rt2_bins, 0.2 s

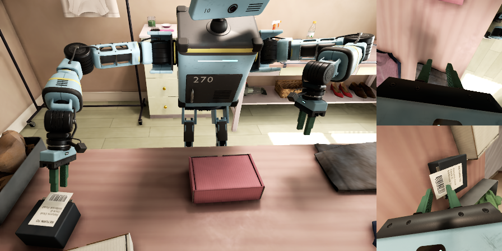R 592 -563 108, 53 -7 -84, 84 -11 54, 34. L 445 288 199, 21 0 -98, -98 -2 -21, 36. Base. Camera 1044 -178 687, -79 5 -61, 5 100 1

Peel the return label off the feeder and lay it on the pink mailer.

0 135 127 114 128 128 128 176 128 128 128 128 128 128 173 128 128 128
